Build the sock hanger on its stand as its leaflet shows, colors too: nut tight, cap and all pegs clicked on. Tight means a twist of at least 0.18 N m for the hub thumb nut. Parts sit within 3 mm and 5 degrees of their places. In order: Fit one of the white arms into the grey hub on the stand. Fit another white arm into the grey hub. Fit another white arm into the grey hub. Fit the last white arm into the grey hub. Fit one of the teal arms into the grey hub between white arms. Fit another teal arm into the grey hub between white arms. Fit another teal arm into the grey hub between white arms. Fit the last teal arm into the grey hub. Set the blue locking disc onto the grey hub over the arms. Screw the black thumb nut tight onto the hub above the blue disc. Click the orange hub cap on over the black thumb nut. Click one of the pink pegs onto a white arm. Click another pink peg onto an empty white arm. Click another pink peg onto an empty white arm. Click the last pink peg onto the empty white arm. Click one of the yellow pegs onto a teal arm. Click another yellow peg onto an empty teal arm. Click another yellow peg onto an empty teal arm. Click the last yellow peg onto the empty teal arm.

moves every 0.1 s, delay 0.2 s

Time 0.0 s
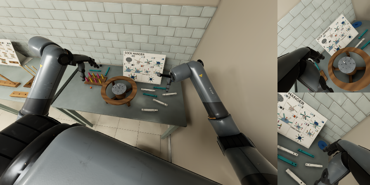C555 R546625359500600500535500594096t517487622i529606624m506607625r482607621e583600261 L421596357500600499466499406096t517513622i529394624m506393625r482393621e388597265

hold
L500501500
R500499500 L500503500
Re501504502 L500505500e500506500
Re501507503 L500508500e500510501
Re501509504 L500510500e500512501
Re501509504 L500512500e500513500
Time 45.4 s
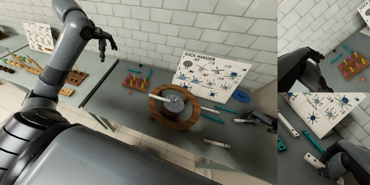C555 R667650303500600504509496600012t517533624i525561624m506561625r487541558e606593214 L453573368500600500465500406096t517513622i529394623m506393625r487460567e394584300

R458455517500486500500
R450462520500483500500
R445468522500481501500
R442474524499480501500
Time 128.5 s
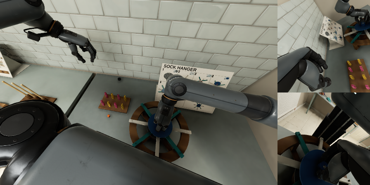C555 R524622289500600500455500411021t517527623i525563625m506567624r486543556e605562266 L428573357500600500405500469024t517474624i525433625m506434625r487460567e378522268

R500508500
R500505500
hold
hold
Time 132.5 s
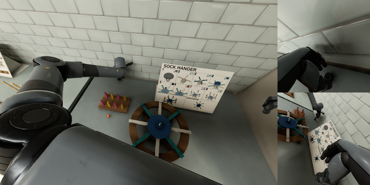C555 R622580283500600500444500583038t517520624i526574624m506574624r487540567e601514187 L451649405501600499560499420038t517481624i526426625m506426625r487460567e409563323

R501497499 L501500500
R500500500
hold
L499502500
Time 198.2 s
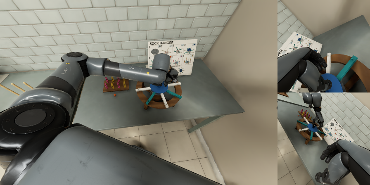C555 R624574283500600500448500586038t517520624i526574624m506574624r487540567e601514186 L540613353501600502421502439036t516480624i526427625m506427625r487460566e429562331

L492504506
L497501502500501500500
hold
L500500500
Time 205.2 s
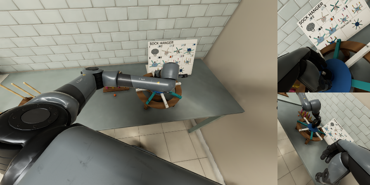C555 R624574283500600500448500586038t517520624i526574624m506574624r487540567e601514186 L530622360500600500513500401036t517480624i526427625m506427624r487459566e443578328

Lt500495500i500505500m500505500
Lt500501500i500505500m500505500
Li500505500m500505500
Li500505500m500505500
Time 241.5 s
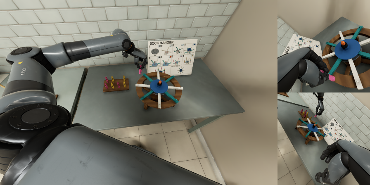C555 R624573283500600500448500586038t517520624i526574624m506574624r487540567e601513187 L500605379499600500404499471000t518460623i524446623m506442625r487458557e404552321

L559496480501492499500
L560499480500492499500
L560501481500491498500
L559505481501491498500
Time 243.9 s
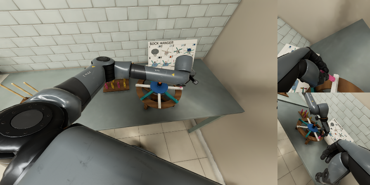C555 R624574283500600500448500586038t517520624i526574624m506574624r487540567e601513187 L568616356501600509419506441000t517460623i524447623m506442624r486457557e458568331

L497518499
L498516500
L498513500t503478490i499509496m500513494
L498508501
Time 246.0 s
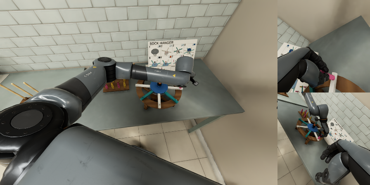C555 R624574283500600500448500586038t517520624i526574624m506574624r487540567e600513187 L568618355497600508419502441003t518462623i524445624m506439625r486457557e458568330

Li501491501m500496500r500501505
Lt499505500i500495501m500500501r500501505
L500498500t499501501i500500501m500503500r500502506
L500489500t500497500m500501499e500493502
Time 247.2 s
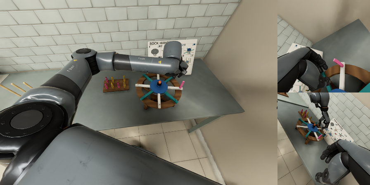C555 R624574283500600500448500586038t517520624i526574624m506574624r487540567e600513187 L548603358498600507416503446020t517472623i525435625m506435625r487460567e438560333

L435499509498507501500
R500500499 L435501509498507501500
L434503509498507501500
L435505509498507501500
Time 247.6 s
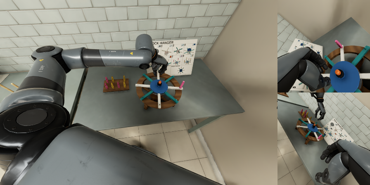C555 R624574283500600500448500586038t517520624i526574624m506574624r487540567e600513187 L520601362499600506410501456020t517472623i525435625m506435625r487460567e412554326

R500500501 L435506509498507501500
L435508509498507500500
L435510510498507500500
L435513510498507501500
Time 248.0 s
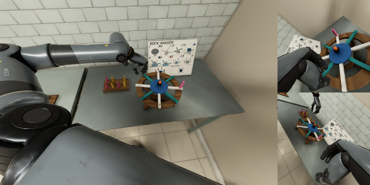C555 R624574283500600500448500586038t517520624i526574624m506574624r487540567e601513187 L492603366498600504406500465020t517472623i525435625m506435625r487460567e393545312

L436515510499506501500
L437518509499506501500
L439521509498506501500e496492491
L441526509498506501500
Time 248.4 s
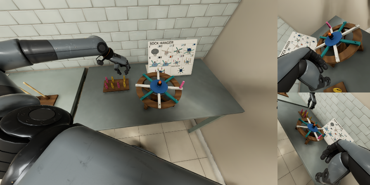C555 R624574283500600500448500586038t517520624i526574624m506574624r487540567e601513187 L464608370498600502403499475020t517472623i525435625m506435625r487460567e385537300

R500500500 L445531509499506501500
L454539506499505501500
L464541505499504501500
L478538503
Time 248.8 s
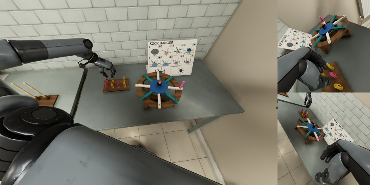C555 R624574283500600500448500586038t517520624i526574624m506574624r487540567e601513187 L438620373498600500401498484020t517472623i525435625m506435625r487460567e383537297

L490530502500501500500
L497516501
L499505500
hold
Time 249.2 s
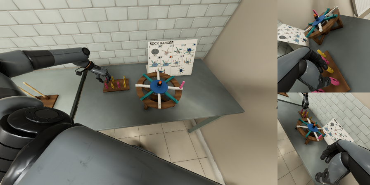C555 R624574283500600500448500586038t517520624i526574624m506574624r487540567e601513186 L428636374498600499401498488020t517472623i525435625m506435625r487460567e384545301

hold
L499503501500503501500
L499507502501505501500
L499511502501504500500
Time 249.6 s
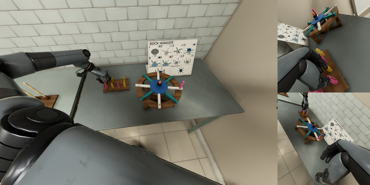C555 R624574283500600500448500586038t517520624i526574624m506574624r487540567e601513187 L427637375498600499401498488020t517472623i525435625m506435625r487460567e384546301

L500513501500502500500
L500512500
L500510499t500498500i500504500m500503500
L499506499t500496500i499506500m500505500
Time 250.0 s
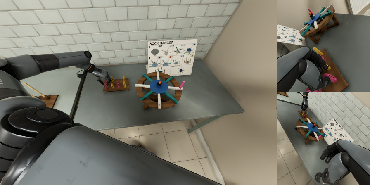C555 R624574283500600500448500586038t517520624i526574624m506574624r487540567e601513186 L427641375497600500400497493020t517472623i525435625m506435625r487460567e385549303

L500503500t500495500i499506500m500505500
Lt500496500i499506500m500505500
Lt500496500i499506500m500505500
L500500500t500498500i499507499m500505500
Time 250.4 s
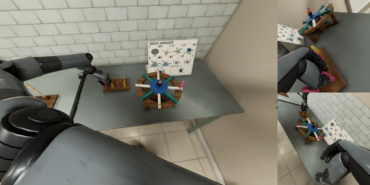C555 R624574283500600500448500586038t517520624i526574624m506574624r487540567e601513187 L427644375497600500400497494012t517468623i525440625m506439625r487460567e386551303

Li500503499m500501500
Lt501494498i500502498m500501498r500500499
Lt501490497i500502499m500503498r500500497
Lt501489497i500503499m500505498
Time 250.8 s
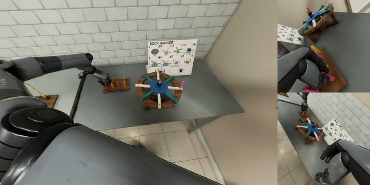C555 R624574283500600500448500586038t517520624i526574624m506574624r487540567e601513187 L427645375497600500400497494006t517467624i524446625m506443625r487460567e386551303

Lt500492497r500500497
Lt500490496i500505498m500508496r500500497
L500498500t501482493i499509496m500512494r500500497
L500495500t502478491i499511496m500513493r500500497
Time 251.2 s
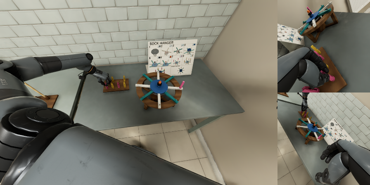C555 R624574283500600500448500586038t517520624i526574624m506574624r487540567e601513187 L427645375497600500400497494002t518463623i524447624m506443625r487460563e386551303

L500490500i499509496r500500497
L500486499m500514493
L500482499t501479491r500499498
L501477499i499508497
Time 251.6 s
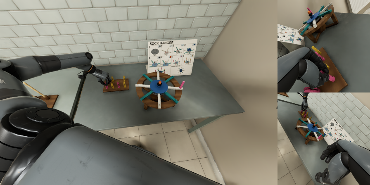C555 R624574283500600500448500586038t517520624i526574624m506574624r487540567e601513186 L427642375497600500400497494000t518462622i524449624m506443624r487460560e385550303

L506467499
L514459498r500499499
L527457495500500499500
L539459492499499499500
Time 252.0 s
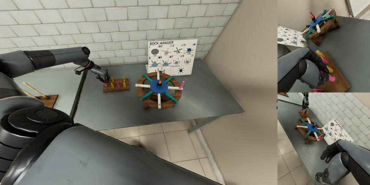C555 R624574283500600500448500586038t517520624i526574624m506574624r487540567e601513186 L428632375497600500400497493000t517462622i524449624m506443625r487459558e384544300

L548466491499499498500
L553474491500499498500e504493504
L556481490500499498500
L558485490500499498500
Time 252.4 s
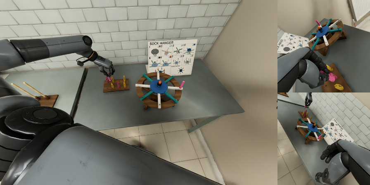C555 R624574283500600500448500586038t517520624i526574624m506574624r487540567e601513187 L444614372498600500400498492000t517462622i524449624m506443625r487458557e384538299

L559491489500499498500
L559495489500498497500
L555500490m500515492r500499499
L549505491501499498500
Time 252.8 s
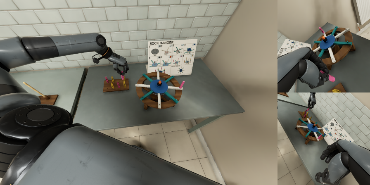C555 R624573283500600500448500586038t517520624i526574624m506574624r487540567e601513187 L469607368501600500400501491000t517462622i524449624m506443625r487458557e387539304

L536509494501499498500
L523512496
L511508498
hold
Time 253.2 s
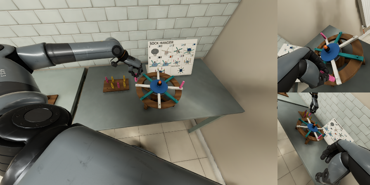C555 R624573283500600500448500586038t517520624i526574624m506574624r487540567e600513186 L490609364503600500401503489000t517462622i524449624m506443624r486457556e393546312

hold
hold
L495505496504500499500
L491509493506500499500
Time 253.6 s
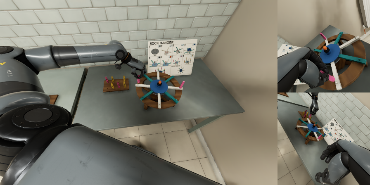C555 R624573283500600500448500586038t517520624i526574624m506574624r487540567e601513187 L493611363504600500401504489000t517462622i524449624m506443624r486457556e395548314

L494508495504500499500
L499506500
L502506502
R501501500 L503506502t500479491i500507497m500516491
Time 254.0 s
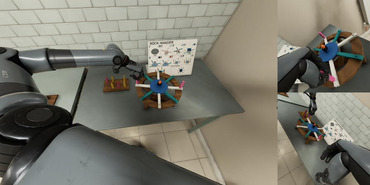C555 R624573283500600500448500586038t517520624i526574624m506574624r487540567e601513187 L491614362505600506401506489000t517462622i524449624m506443624r486457556e392547311

L502505501e502500503
L500505500
L498507499
R499500501 L498510499
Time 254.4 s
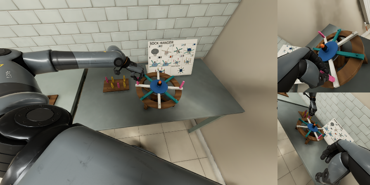C555 R624574283500600500448500586038t517520624i526574624m506574624r487540567e600513186 L492617362505600506401506489000t517462622i524449624m506443624r486457556e393549312

L498514500
L497517500
L496515499
L497511499t503479491i499509496m500513494
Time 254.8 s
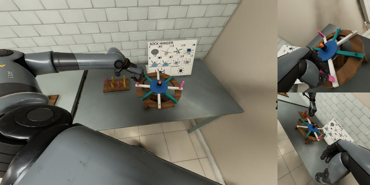C555 R624574283500600500448500586038t517520624i526574624m506574624r487540567e601513187 L492619363506600507401506489000t517462622i524450623m506443624r486457556e393550312

L498506500
L498501500
L498497500499500501500
L498495499
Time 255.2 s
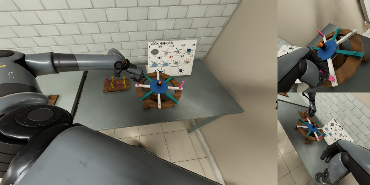C554 R624574283500600500448500586038t517520624i526574624m506574624r487540567e601513187 L491619363506600508401507489000t517461622i524450623m506442624r486457556e393550312

R500499499 L499495499
hold
hold
hold
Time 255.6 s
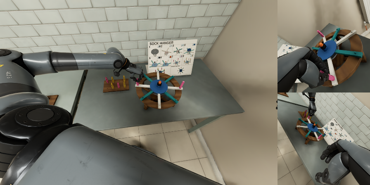C555 R624574283500600500448500586038t517520624i526574624m506574624r487540567e600513186 L491618362505600507401506489000t517461622i524450623m506442625r486457556e392549311

L501500499501500502500
L502502499502500504500t502484494i499508497m500511495
L501502499t501494498i500503499m500504498
Lt500501500i500499500m500499500
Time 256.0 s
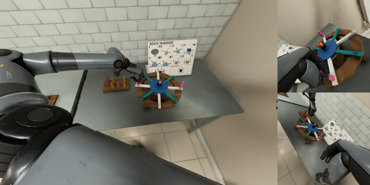C555 R624574283500600500448500586038t517520624i526574624m506574624r487540567e601513186 L491618362504600507401505489000t517461622i524450623m506442625r486457556e392549311

L500500499500500501500t500501500i500498500
Lt500501500i500498500m500498500
Lt500502500i500498500m500498500
R500500499 Lt500506500i501492500m500495499r500501502
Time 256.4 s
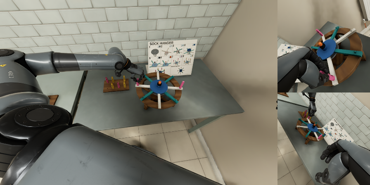C555 R624574283500600500448500586038t517520624i526574624m506574624r487540567e601513187 L491619362501600508401502489002t517463622i524448624m506440625r486457556e393549312

Lt500508500i501486500m500493499r500501505
Lt500506501i501489501m500496500r500501505
Lr500501505
L501498500i500499501m500502501r500501507
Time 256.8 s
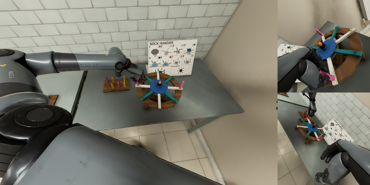C555 R624574283500600500448500586038t517520624i526574624m506574624r487540567e600513186 L491619362501600508401502489014t517468622i525440624m506435624r487458558e393549312

L500489500m500502500r500501505
L497480501i500501500
R500500500 L480479508499500500500
L462485516497500501500
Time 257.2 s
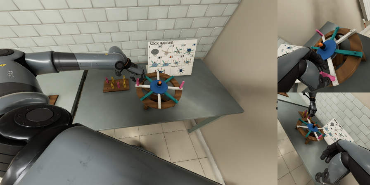C555 R624574283500600500448500586038t517520624i526574624m506574624r487540567e600513186 L492617362501600508401502489020t517472623i525434625m506435625r487460566e393549312

L449497522496500502500
R499499501 L443509524496500502500
L443521524497499501500
L448531523497499501500e499504499
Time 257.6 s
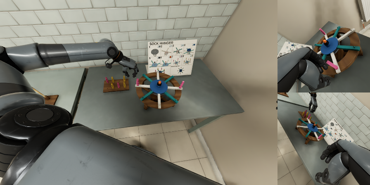C555 R624574283500600500448500586038t517520624i526574624m506574624r487540567e600513187 L477611368499600505401500489020t517472623i525435625m506435625r487460566e389543307

L460541518497500502500e503514505
L472545513e504521507
L484541506499500501500e506518507
L493531503
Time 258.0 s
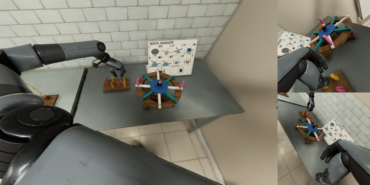C555 R624573283500600500448500586038t517520624i526574624m506574624r487540567e601513187 L456623377498600501401498488020t517472623i525435625m506435625r487460566e388545306

L498516501
L499506499
hold
hold
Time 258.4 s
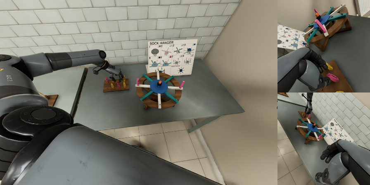C555 R624574283500600500448500586038t517520624i526574624m506574624r487540567e601513186 L451637379497600499401497489020t517472623i525435625m506435625r487460566e390551308

L502503500500502500500
L504507500500503500500
L503511499500502500500
L500513500
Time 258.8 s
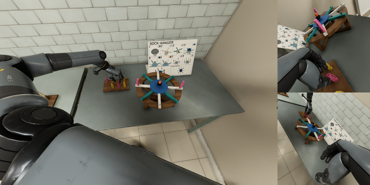C555 R624574283500600500448500586038t517520624i526574624m506574624r487540567e601513187 L451638379497600500401497490020t517472623i525435625m506435625r487460566e390552309

L500512500500501500500
L500510500t500498500i500504500m500503500
L500506500t500496500i499506500m500505500
L500503500t500496500i499506500m500505500
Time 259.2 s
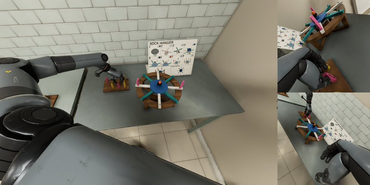C555 R624574283500600500448500586038t517520624i526574624m506574624r487540567e601513187 L452643378497600499400497492020t517472623i525435625m506435625r487460566e391555310

L500501500t500496500i499506500m500505500
Lt500496500i499506500m500505500
Lt500501500i500502499m500505500
Lm500506500
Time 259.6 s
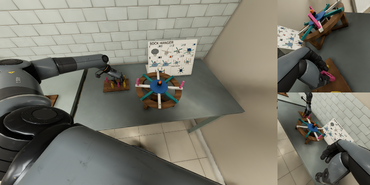C555 R624574283500600500448500586038t517520624i526574624m506574624r487540567e601513187 L452645378497600500400497492010t517468624i525441625m506441625r487460566e392556310

Lt501495499i500504499m500501499
Lt501489497i499506499m500501498r500500498
Lr500500497
Lm500502499r500500497
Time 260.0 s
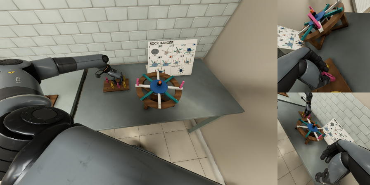C555 R624574283500600500448500586038t517520624i526574624m506574624r487540567e601513187 L452645378497600500400497492008t517469624i524444625m506445625r487460566e392556310

Lt501490497i499507497m500504498r500500497
L500498500t502484495i499510496m500507497r500500497
L500495500t503480493i499512495m500508496r500500497
L500490500t503479493m500508496r500500497
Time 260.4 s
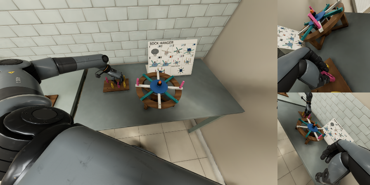C555 R624574283500600500448500586038t517520624i526574624m506574624r487540567e601513187 L452645378497600500400497492006t516467623i524444625m506444624r487460563e392556310

L500487499t504480493i499513495m500505497
L500482499t504483494i499512495m500504498r500499498
L501476500
L507466502
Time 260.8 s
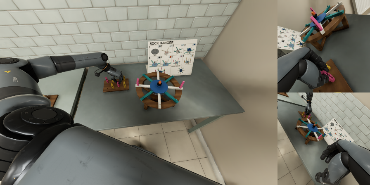C555 R624574283500600500448500586038t517520624i526574624m506574624r487540567e601513187 L452641378497600500400497492002t515465623i524444625m506447623r487460559e391554309

L516458504t505483494i499513495r500499498
L530456507500500499500
L541459510500499499500e513494514
L550467511500499499500e519499521
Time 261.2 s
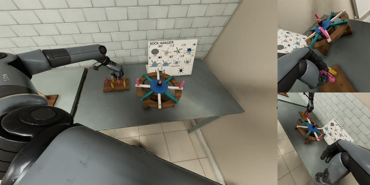C555 R624573283500600500448500586038t517520624i526574624m506574624r487540567e601513187 L455627379497600500400497492002t515465623i524444625m506447623r487458558e390549309

L555473513i499514495m500503499r500499500e525504524
L557479514500500498500e529507525
L559484514500499498500e534507525
L560489514501499498500t505481493i499515493m500504498e539507525
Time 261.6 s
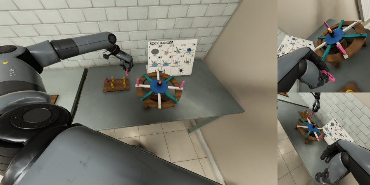C555 R624574283500600500448500586038t517520624i526574624m506574624r487540567e601513187 L476611384499600500400499491002t515465623i524444625m506447623r486458556e398549317

L560492514501499498500t506479492i499517493m500506498
L561496514t506476490i499518492m500507497
L560500514501499498500m500506497
L556505514
